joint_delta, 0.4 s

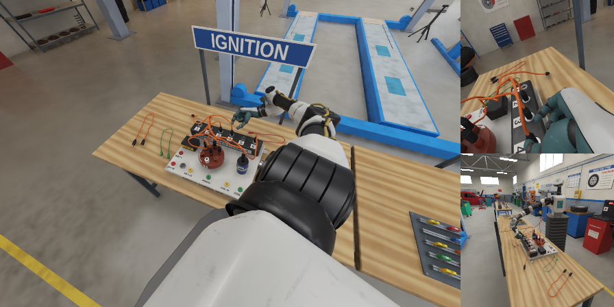R joints -3 66 55 137 -61 -25, 375 -550 148, 19 79 -59, 96 -26 -3, 17, tips 15 24 124, 16 69 125, 6 44 74, -10 41 65, -22 40 58. Torso joints 445. Base. Head -52 55. Camera 35 -64 736, 35 -45 -82, -79 -61 0

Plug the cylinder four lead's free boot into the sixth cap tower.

R551508542246476779501t500500500i500500500m500500500r500499501l501499502 B500500500
